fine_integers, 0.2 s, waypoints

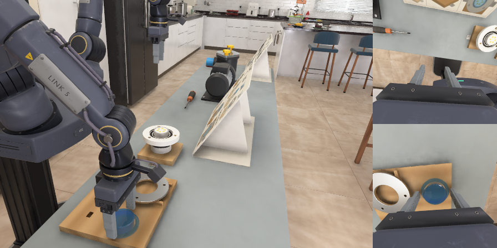R 439 -359 38, 0 0 -100, -6 -100 0, 78. L 340 236 262, 0 0 -100, 0 -100 0, 50. Base. Camera 649 -769 486, -16 89 -43, 98 20 5
43934,-35890,3781,31395,-930,-36,7830,33972,23617,26207,-31394,-13,73,4970,0,0,0

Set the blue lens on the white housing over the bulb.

43913,-35917,3785,31401,-824,-71,5330,33973,23606,26209,-31421,0,17,4970,2,11,0
